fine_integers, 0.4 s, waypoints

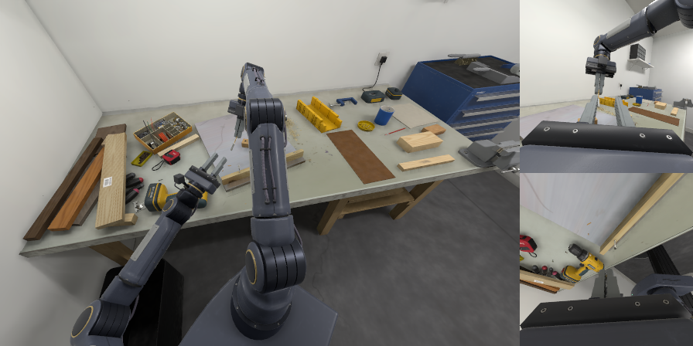R 432 -549 225, -1 51 -86, -99 -14 -8, 2. L 409 -405 219, 0 -97 26, -100 0 -1, 30. Camera 16 -69 707, 36 -55 -75, -84 -55 0
43232,-54851,22498,-20563,17462,4832,221,40890,-40528,21937,10088,-10177,13282,3049

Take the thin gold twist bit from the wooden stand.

41067,-50160,23846,-17898,17199,7238,0,40897,-40535,21928,10092,-10176,13282,3049
